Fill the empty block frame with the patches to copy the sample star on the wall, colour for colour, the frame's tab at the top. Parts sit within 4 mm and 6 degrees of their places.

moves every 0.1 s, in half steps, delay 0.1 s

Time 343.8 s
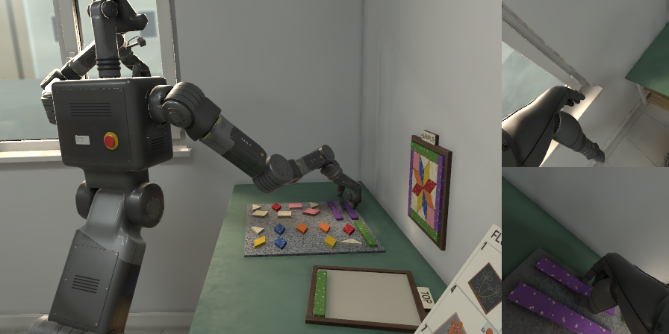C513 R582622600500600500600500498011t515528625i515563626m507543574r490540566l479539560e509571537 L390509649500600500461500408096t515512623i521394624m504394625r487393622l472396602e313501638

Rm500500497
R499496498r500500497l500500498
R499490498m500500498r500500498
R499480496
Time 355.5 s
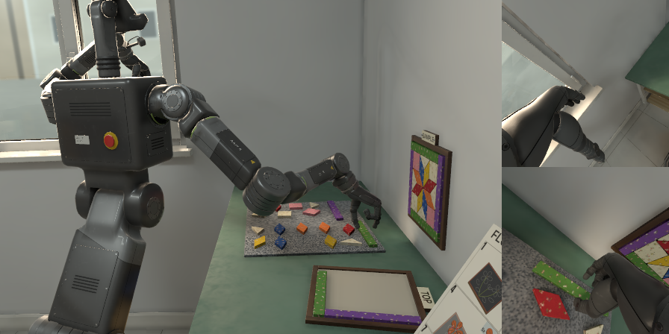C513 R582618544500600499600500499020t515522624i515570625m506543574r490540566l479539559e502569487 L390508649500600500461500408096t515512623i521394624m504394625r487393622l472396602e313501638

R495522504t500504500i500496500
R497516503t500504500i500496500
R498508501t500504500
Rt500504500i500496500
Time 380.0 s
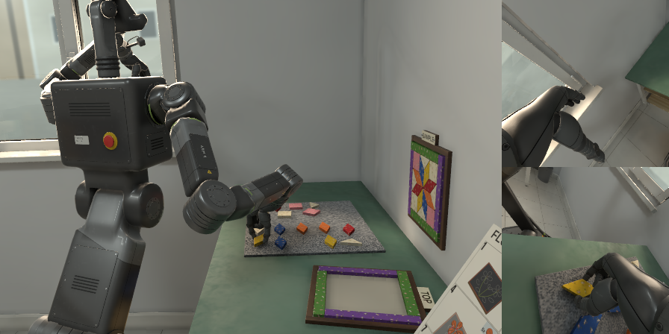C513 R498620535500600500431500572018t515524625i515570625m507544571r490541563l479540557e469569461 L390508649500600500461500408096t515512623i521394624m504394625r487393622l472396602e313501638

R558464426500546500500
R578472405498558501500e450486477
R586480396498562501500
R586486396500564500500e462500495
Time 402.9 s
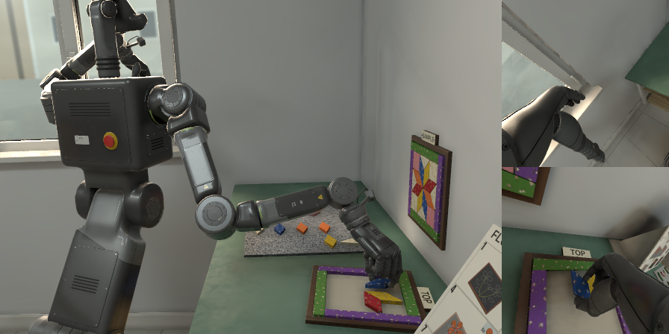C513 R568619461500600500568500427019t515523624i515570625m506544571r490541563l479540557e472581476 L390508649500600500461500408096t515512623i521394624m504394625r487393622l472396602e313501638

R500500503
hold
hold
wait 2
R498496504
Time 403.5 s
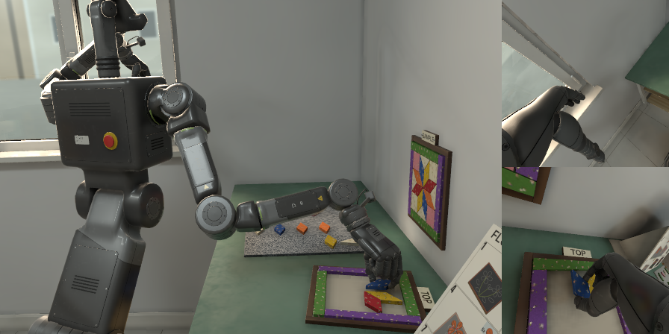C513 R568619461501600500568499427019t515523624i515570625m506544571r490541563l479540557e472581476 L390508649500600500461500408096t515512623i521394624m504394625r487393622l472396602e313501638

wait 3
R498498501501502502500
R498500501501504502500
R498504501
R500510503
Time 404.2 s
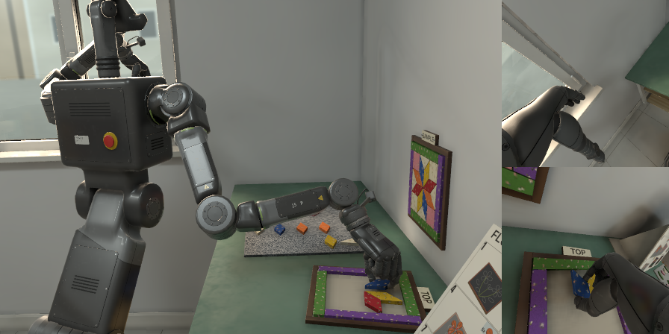C513 R568620461500600500567500426019t515523624i515570625m506544571r490541563l479540557e472581476 L390508649500600500461500408096t515512623i521394624m504394625r487393622l472396602e313501638

R500510503
R498508501
hold
R496500498
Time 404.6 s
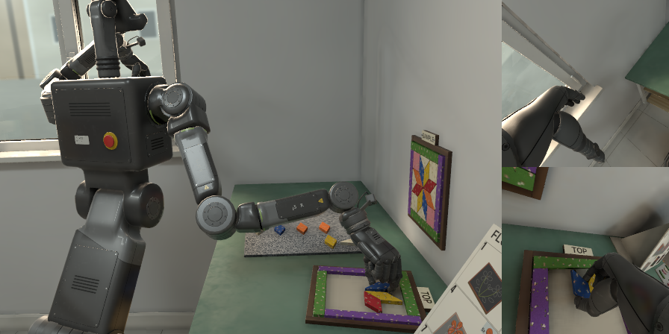C513 R568622461500600500567500425019t515523624i515570625m506544571r490541563l479540557e472582477 L390508649500600500461500408096t515512623i521394624m504394625r487393622l472396602e313501638

hold
hold
hold
R501498502498502501500
hold
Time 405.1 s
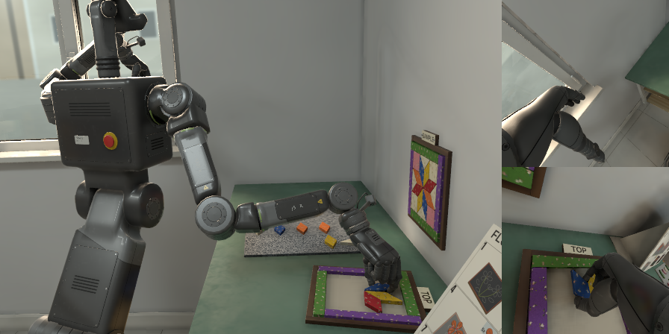C513 R567622461500600500567500426019t515523624i515570625m506544571r490541563l479540557e472582477 L390508649500600500461500408096t515512623i521394624m504394625r487393622l472396602e313501638

hold
hold
R500498503i500498500
R498500501t500501500i500499500
Rt500499500i500501500
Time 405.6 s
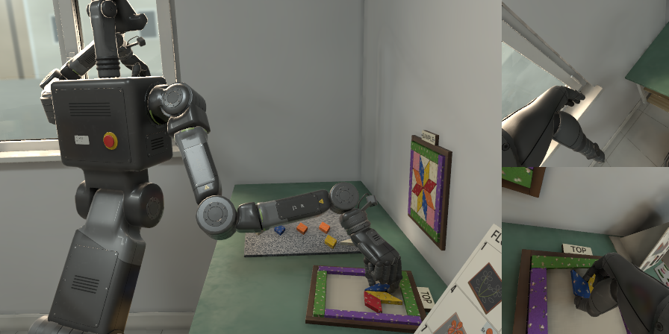C513 R568622461499600500566500425019t515523624i515570625m506544571r490541563l479540557e472582477 L390508649500600500461500408096t515512623i521394624m504394625r487393622l472396602e313501638

R498498501t500498500i500501500
R500492503t500498500i500502500
R499484506t500497500i500503500
R499468514499496498500t500494500i500507500m500500501r500500501l500500501
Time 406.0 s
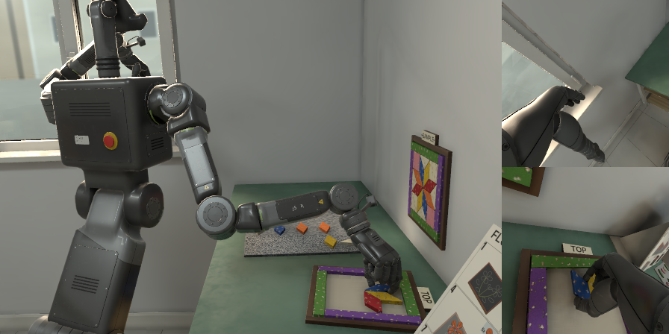C513 R567622460499600500566500425021t515521625i515571625m506544571r490541563l479540557e472582477 L390508649500600500461500408096t515512623i521394624m504394625r487393622l472396602e313501638

R496456529499488498500t500493500i500508500m500500502r500500502
R489452571500472500500m500500503l500500502
R480458612500454500500r500500502l500499501e480500491
R476468638500444500500r500499501l500499501e478502492
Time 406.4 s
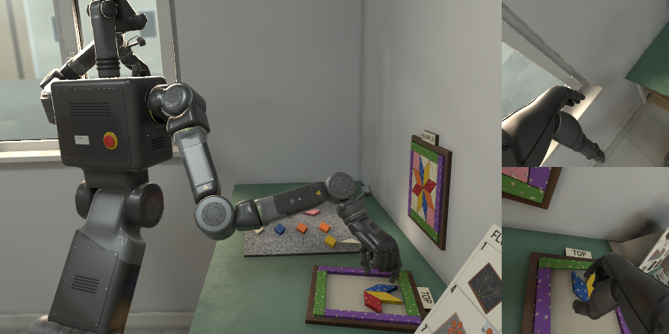C513 R567615466500600499572500431032t515515625i515580625m506544572r490541565l479540558e471582476 L390508649500600500461500408096t515512623i521394624m504394625r487393622l472396602e313501638

R477476646500442500500m500500501e483502496
R477484648501440502500e494502499
R477488648501440502500e503500503
R477492646503440500500e511500504
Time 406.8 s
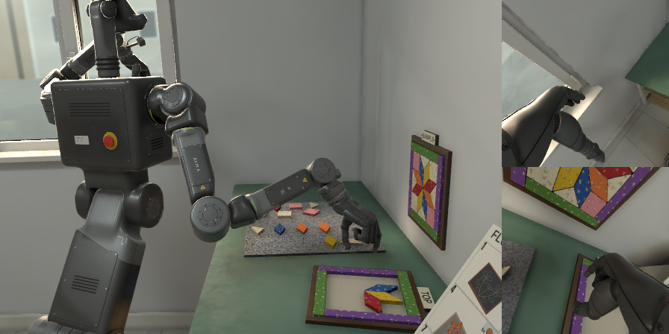C513 R562610493500600499593499462033t515514625i515580625m506544574r490540566l479539559e468582475 L390508649500600500461500408096t515512623i521394624m504394625r487393622l472396602e313501638

R478494647503440500500e519498508
R478498647503440500500e529498510
R478500650502440499500
R476506647500440500500
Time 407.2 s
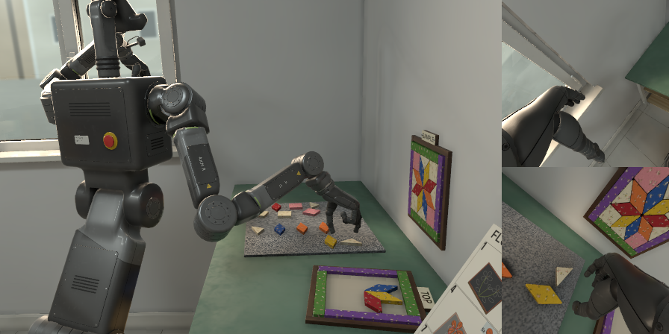C513 R557609524500600499600500506033t515513625i515580625m506544574r490540566l479539559e473582477 L390508649500600500461500408096t515512623i521394624m504394625r487393622l472396602e313501638

R477510643500442500500
R481516622501450502500
R485520598503460500500
R489522569503472500500
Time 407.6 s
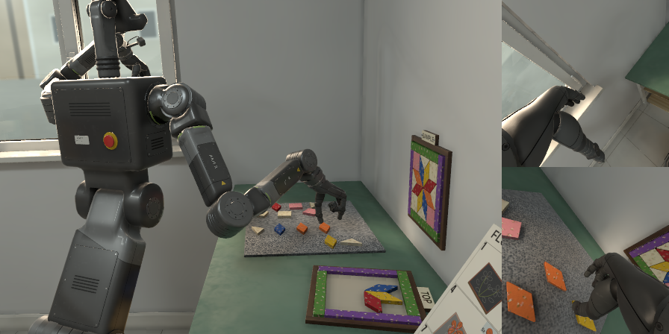C513 R554611548501600499592500538033t515513625i515580625m506544574r490540566l479539559e480582481 L390508649500600500461500408096t515512623i521394624m504394625r487393622l472396602e313501638

R492522548503482500500
R496520527500490500500
R499514514500494500500
R499508506
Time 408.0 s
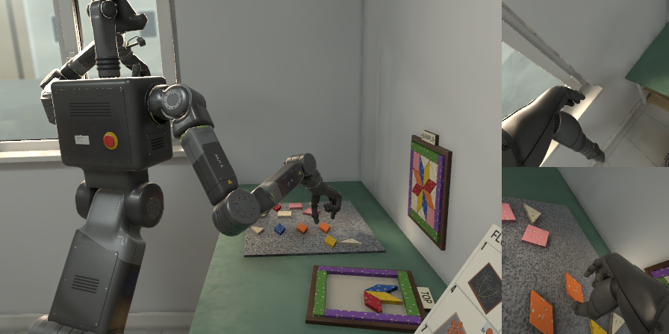C513 R552616558500600500586500551033t515513625i515580625m506544574r490540566l479539559e483582485 L390508649500600500461500408096t515512623i521394624m504394625r487393622l472396602e313501638

hold
hold
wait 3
R499498498
hold
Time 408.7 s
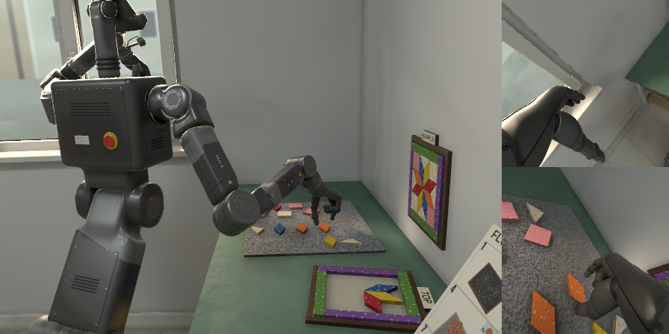C513 R552617559500600500585500552033t515513625i515580625m506544574r490540566l479539559e483582485 L390508649500600500461500408096t515512623i521394624m504394625r487393622l472396602e313501638

R500500500
hold
hold
R500498500
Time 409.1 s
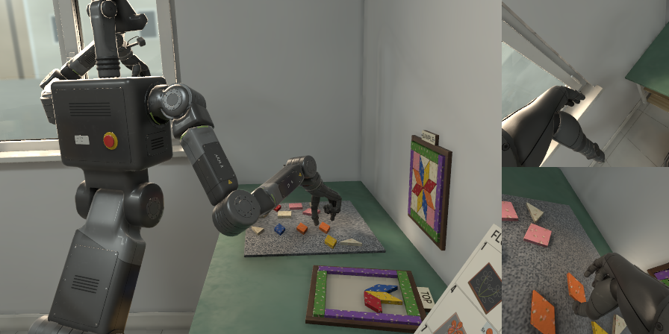C513 R552617558500600500585500552033t515513625i515580625m506544574r490540566l479539559e483582485 L390508649500600500461500408096t515512623i521394624m504394625r487393622l472396602e313501638

Rt500503500i500497500
R500506500t500505500i500495500
R500516500i500495500
R498524501t500504500i500495500
R498522501500502500500t500504500i500495500
R498514501t500504500i500495500
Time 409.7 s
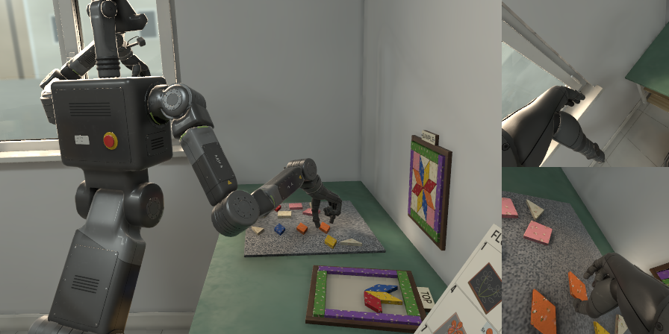C513 R552620558500600500585500552026t515518625i515575625m506544574r490540566l479539559e482583485 L390508649500600500461500408096t515512623i521394624m504394625r487393622l472396602e313501638

Rt500504500i500495500
Rt500505500i500495500
Rt500505500i500495500
Rt500502499i500497499
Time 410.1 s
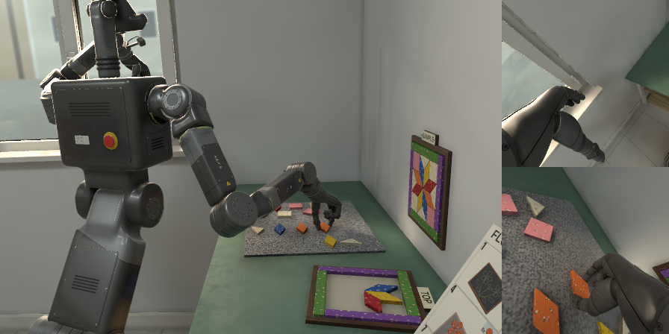C513 R552622558500600500586500552019t515522625i515570626m506544574r490540566l479539559e481583486 L390508649500600500461500408096t515512623i521394624m504394625r487393622l472396602e313501638

Rt500502499m500500498r500500499l500500499
Rm500500497r500501498l500500498
hold
Rm500500498r500501498
hold
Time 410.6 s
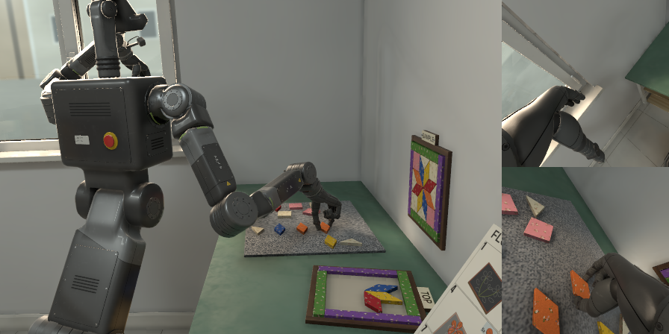C513 R552622558500600500586500552019t515522624i515569625m507544571r491541563l478539557e481583486 L390508649500600500461500408096t515512623i521394624m504394625r487393622l472396602e313501638

R500490500
R502482499
R503468487500502500500
R503460469500506500500
R507460430500514500500
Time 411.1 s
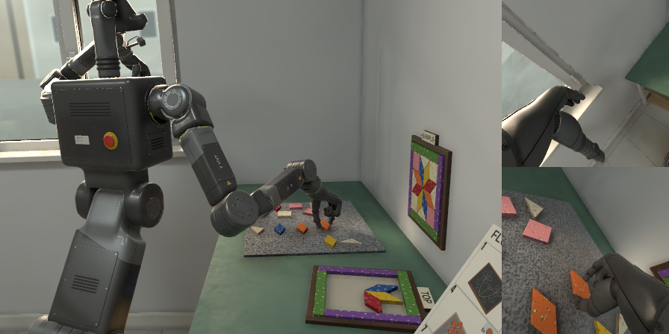C513 R552619557500600500586500551019t515522624i515569625m507544571r491541563l478539557e482583485 L390508649500600500461500408096t515512623i521394624m504394625r487393622l472396602e313501638

R510466396500520500500
R514474375500524500500
R514480372500524500500
R516488371500524500500
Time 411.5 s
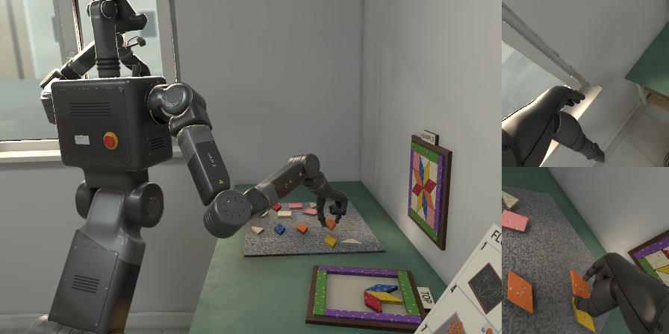C513 R554612540500600500591499541019t515522624i515569625m507544571r491541563l478539557e477579476 L390508649500600500461500408096t515512623i521394624m504394625r487393622l472396602e313501638

R514492369498524501500
R516494371498524501500
R516496371500524500500
R514502372500524500500
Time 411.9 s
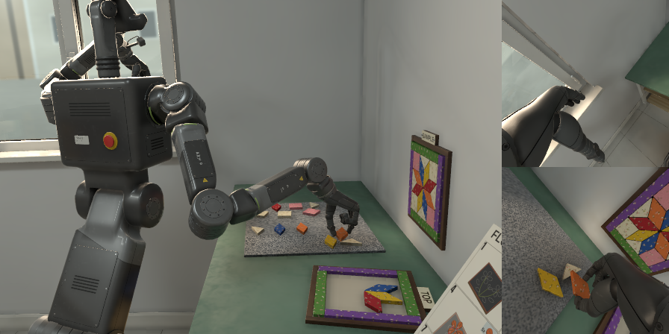C513 R557611514500600501597500526019t515522624i515569625m507544571r491541563l478539557e468576467 L390508649500600500461500408096t515512623i521394624m504394625r487393622l472396602e313501638

R516506371499526498500
R515510374497526500500
R515514376497524500500
R512518395498520501500
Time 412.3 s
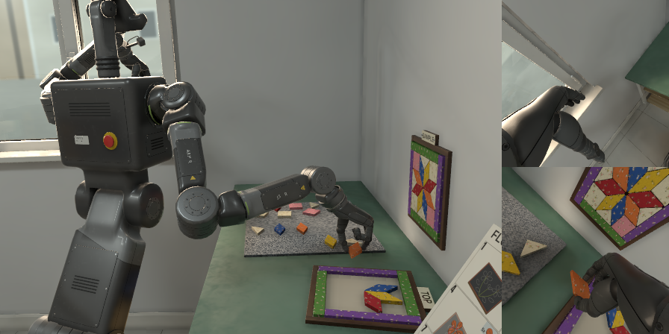C513 R560612489500600501600500509019t515522624i515569625m507544571r491541563l478539557e462573462 L390508649500600500461500408096t515512623i521394624m504394625r487393622l472396602e313501638

R508520416500516500500
R507520442499512498500
R504522461499508498500
R503518482
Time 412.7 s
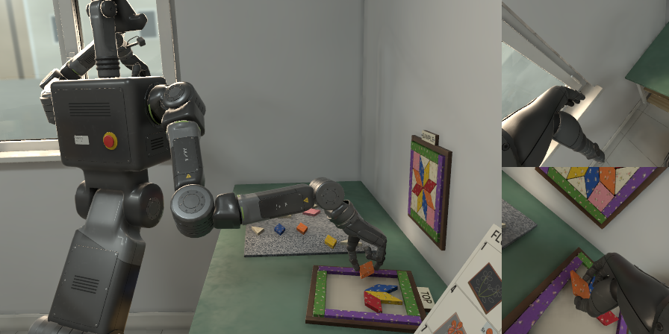C513 R562617470500600501600500497019t515522624i515569625m507544571r491541563l478539557e461571461 L390508649500600500461500408096t515512623i521394624m504394625r487393622l472396602e313501638

R499514493500502500500
R500506500
hold
R500498503
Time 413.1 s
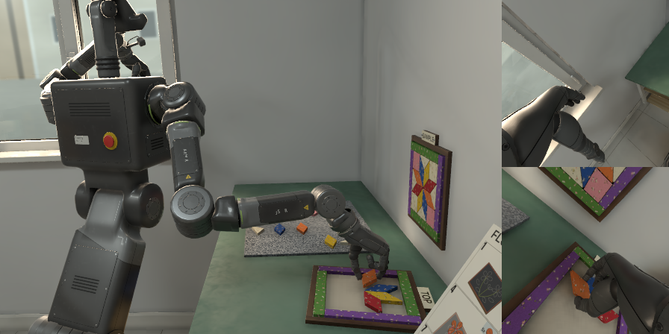C513 R563619468500600501600500496019t515522624i515569625m507544571r491541563l478539557e461572461 L390508649500600500461500408096t515512623i521394624m504394625r487393622l472396602e313501638

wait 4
R500498503
hold
hold
R501498504497502500500
R502500506
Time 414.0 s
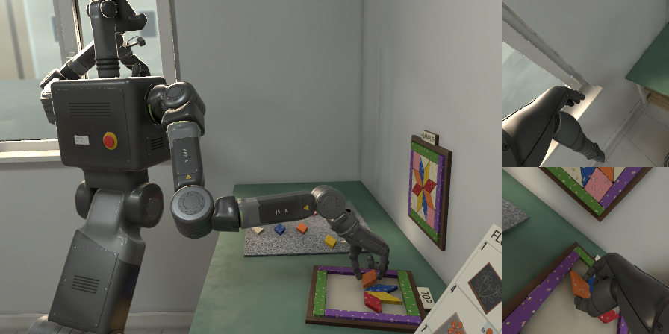C513 R563619468500600500600500495019t515522624i515569625m507544571r491541563l478539557e461572462 L390508649500600500461500408096t515512623i521394624m504394625r487393622l472396602e313501638

R502506506
R500512503
R500512503
R498508501
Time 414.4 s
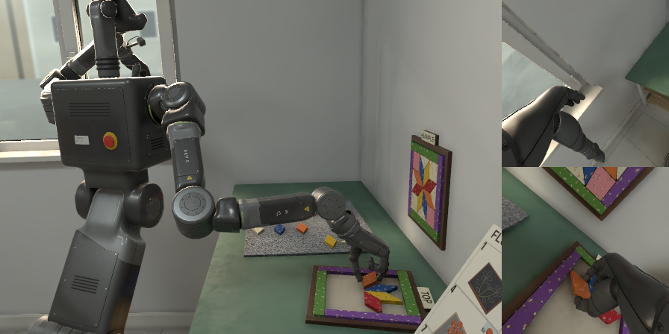C513 R563621469500600499600500495019t515522624i515569625m507544571r491541563l478539557e461572462 L390508649500600500461500408096t515512623i521394624m504394625r487393622l472396602e313501638

R500502500
R500500497
hold
hold
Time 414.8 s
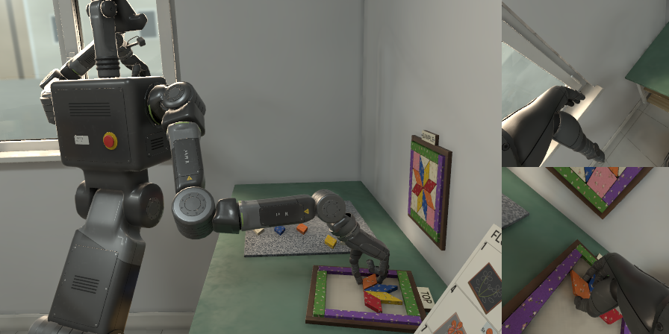C513 R563622468500600499600500495019t515522624i515569625m507544571r491541563l478539557e461573463 L390508649500600500461500408096t515512623i521394624m504394625r487393622l472396602e313501638

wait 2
R500496500
R500496500500498500500
hold
R500498503
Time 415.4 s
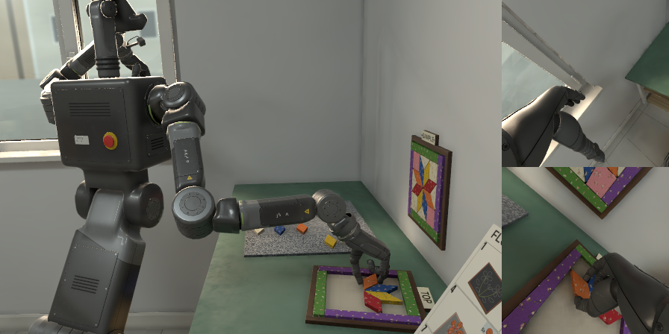C513 R563622468500600500600500496019t515522624i515569625m507544571r491541563l478539557e461572462 L390508649500600500461500408096t515512623i521394624m504394625r487393622l472396602e313501638

hold
hold
Rt500502500i500499500
R500500503t501500500i500499500
Rt500499500i500501500
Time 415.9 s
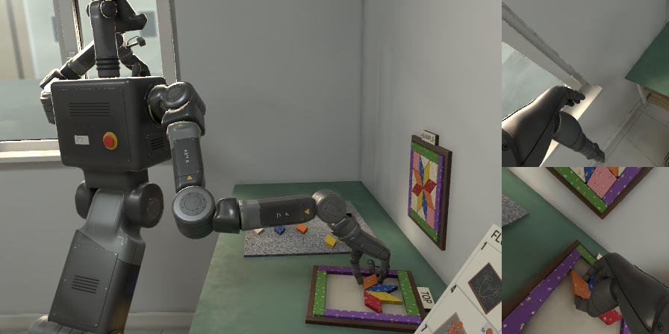C513 R563622468500600500600500496020t515522624i515570625m507544571r491541563l478539557e461572462 L390508649500600500461500408096t515512623i521394624m504394625r487393622l472396602e313501638

Rt500498500i500502500
R498492501t500497500i500503500
R498484501t500497500i500503500
R500466503t500493500i500508500m500500502r500500501l500500501
